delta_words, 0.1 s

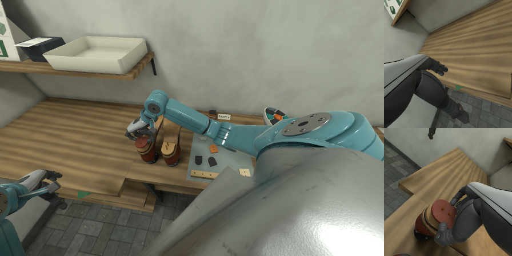R -217 466 324, 3 99 -10, -99 4 13, 29, tips 16 17 107, 16 77 108, 6 45 63. L -426 442 117, 0 100 0, 67 0 -74, 96, tips 15 12 123, 21 -106 124, 4 -106 125. Base. Head -42 49. Camera 629, 0 76 65, 100 0 0

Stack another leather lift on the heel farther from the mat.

R down 6 close 15t501511497i502488497m500500500 E501500
